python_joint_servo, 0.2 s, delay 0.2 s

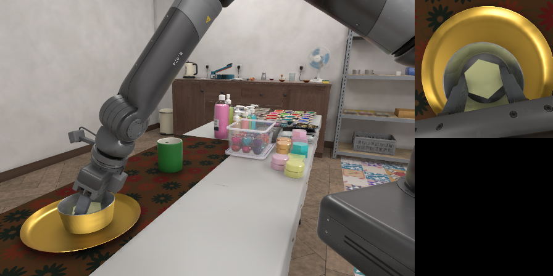R joints -46 51 20 100 109 -14 62, 382 595 728, 21 38 -90, 87 -49 0, 53. Camera -191 545 1025, 90 -34 -26, -35 -93 1
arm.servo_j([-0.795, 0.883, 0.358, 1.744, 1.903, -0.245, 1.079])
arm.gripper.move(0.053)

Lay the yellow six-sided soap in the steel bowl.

arm.servo_j([-0.802, 0.892, 0.351, 1.738, 1.890, -0.241, 1.093])
arm.gripper.move(0.046)
